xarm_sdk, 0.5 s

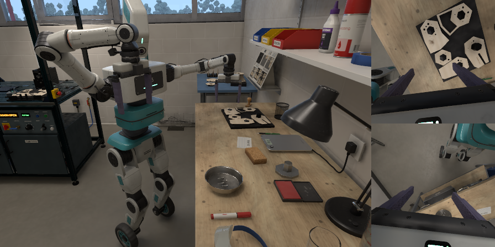R 378 -294 307, 0 0 -100, 0 100 0, 128. L 384 439 131, 1 1 -100, 92 40 1, 128. Base. Camera 1037 -814 592, -57 71 -41, 79 62 -2
right.set_servo_cartesian([378.1, -294.0, 306.6, -179.9, -0.1, -179.8])
right.set_gripper_position(850)
left.set_servo_cartesian([384.2, 438.6, 131.2, 179.4, -0.5, 113.3])
left.set_gripper_position(850)
base.move(0.0, 0.0, 0.0)

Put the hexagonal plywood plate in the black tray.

right.set_servo_cartesian([378.1, -293.9, 306.7, -179.9, -0.1, -179.8])
left.set_servo_cartesian([363.1, 423.7, 140.2, 179.9, -0.4, 113.3])
